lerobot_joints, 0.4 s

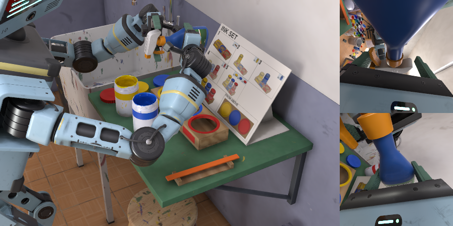R joints 92 32 -45 82 -62 45 -128, 648 -74 1171, 32 95 -4, 17 -1 99, 79. L joints 89 -5 -24 67 108 -82 -142, 530 -105 1193, -34 -94 -1, 1 -1 100, 107. Torso joints 420. Base. Camera -45 -1295 1854, 38 72 -58, 89 -46 0
{"right_j1.pos": 91.5, "right_j2.pos": 32.4, "right_j3.pos": -44.7, "right_j4.pos": 82.5, "right_j5.pos": -61.6, "right_j6.pos": 45.0, "right_j7.pos": -127.6, "right_grip.pos": 72, "left_j1.pos": 89.2, "left_j2.pos": -4.8, "left_j3.pos": -23.8, "left_j4.pos": 67.4, "left_j5.pos": 107.7, "left_j6.pos": -82.1, "left_j7.pos": -141.9, "left_grip.pos": 97, "t1.pos": 419.6, "forward.pos": 0.0, "left.pos": 0.0, "turn_left.pos": 0.0}

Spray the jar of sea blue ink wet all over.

{"right_j1.pos": 91.6, "right_j2.pos": 32.4, "right_j3.pos": -44.7, "right_j4.pos": 82.6, "right_j5.pos": -61.6, "right_j6.pos": 44.9, "right_j7.pos": -127.4, "right_grip.pos": 63, "left_j1.pos": 89.1, "left_j2.pos": -4.7, "left_j3.pos": -23.8, "left_j4.pos": 67.5, "left_j5.pos": 107.7, "left_j6.pos": -82.1, "left_j7.pos": -141.7, "left_grip.pos": 56, "t1.pos": 419.8, "forward.pos": 0.0, "left.pos": 0.0, "turn_left.pos": 0.0}
